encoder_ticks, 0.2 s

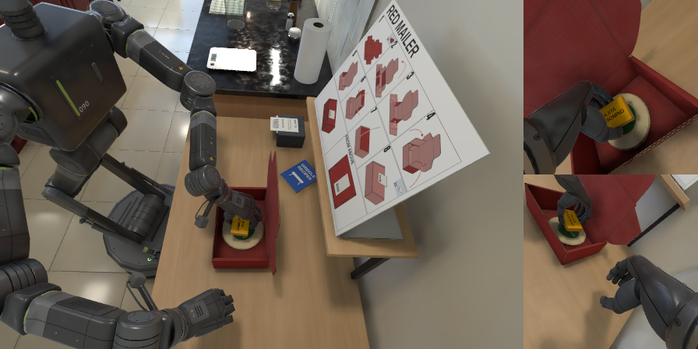R joints 44 50 -24 73 82 -75 -44, 543 -393 941, 4 4 -100, 71 71 5, 35, tips 15 22 125, 21 72 125, 4 71 125, -12 72 122, -28 74 109. L joints 71 -10 -88 59 33 -77 83, 544 -134 873, 0 0 -100, -99 -13 0, 50, tips 15 -12 124, 21 -77 126, 4 -77 125, -13 -77 121, -28 -73 109. Torso joints 334. Base. Camera 636 -464 1647, -8 56 -82, 97 25 7
2548,2622,1778,2877,2981,1196,1544,35,15,22,125,21,72,125,4,71,125,-12,72,122,-28,74,109,2854,1930,1042,2714,2427,1167,2997,50,15,-12,124,21,-77,126,4,-77,125,-13,-77,121,-28,-73,109,334,0,0,2048

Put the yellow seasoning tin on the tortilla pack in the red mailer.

2547,2622,1778,2877,2980,1197,1544,35,15,22,125,21,71,125,3,71,125,-12,72,122,-28,74,109,2827,1916,1013,2666,2415,1211,3010,35,15,-29,122,20,-68,124,4,-72,124,-13,-75,122,-28,-73,109,335,0,0,2048
